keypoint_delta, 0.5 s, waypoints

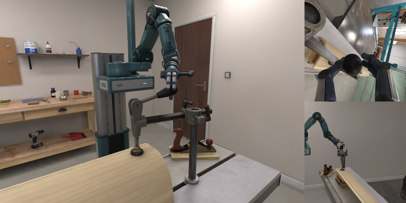R 67 95 602, -10 55 -83, -5 -84 -54, 30, tips 0 -25 123, 10 19 123, -10 19 123. Camera 1343, 0 21 98, 100 1 0

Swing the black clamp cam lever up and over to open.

R477456490521494498505528516t500507499i500500500m500500500
